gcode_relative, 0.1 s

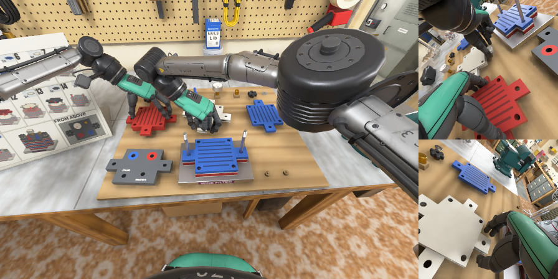R 480 45 40, 0 -2 -100, -12 -99 2, 46, tips 15 16 125, 24 77 125, 6 77 126, -10 40 66, -21 39 60. L 523 225 43, -1 -1 -100, -9 100 -1, 96, tips 15 13 122, 22 -103 125, 4 -105 125, -13 -104 121, -28 -103 103. Base. Head 3 44. Camera 116 4 392, 66 4 -75, 5 -100 0

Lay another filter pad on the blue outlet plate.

T1 G91 G1 X0.0 Y0.0 Z0.0 A0.0 B0.0 C0.0 S45.8
T2 G91 G1 X0.0 Y0.0 Z0.0 A0.0 B0.0 C0.0 S87.7
T2 M100 (thumb) 0.1 4.2 -1.4
T2 M100 (index) -0.3 -1.9 -0.1
T2 M100 (middle) 0.0 -2.3 0.1
